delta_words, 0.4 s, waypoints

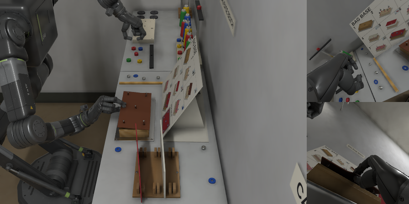R -140 793 1079, 99 10 0, 10 -99 -1, 0, tips 14 39 123, 24 51 126, 6 53 125, -10 43 56, -22 42 51. L -101 667 1410, 1 100 0, -100 1 3, 9, tips 18 -30 106, 18 -64 108, 7 -43 74, -10 -41 66, -21 -39 60. Base. Camera 862, -1 58 81, 100 2 0

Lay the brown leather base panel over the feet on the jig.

R down 3 tipleft 2t503519492i497488495m499491495r500500500l501500500 L right 0 tipaway 0 open 1i501500500m500500500r500500499l500500500 B500500500
